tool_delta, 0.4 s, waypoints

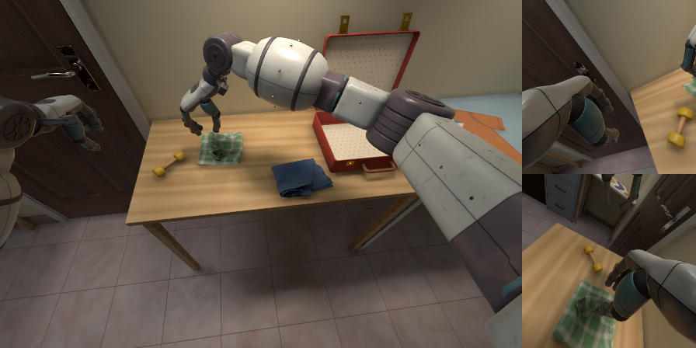R -180 486 540, 11 99 0, -99 11 3, 38, tips 21 29 153, 30 87 155, 6 87 154. L -460 415 430, -6 98 20, 28 21 -94, 41, tips 22 -27 153, 29 -88 155, 6 -88 155. Base. Head -6 54. Camera 599, 0 81 59, 100 0 0

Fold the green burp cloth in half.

R514465552451501503500t500500500i500500500m500500500 L500500500500500500501t500500500i500499500m500500500 B500500500
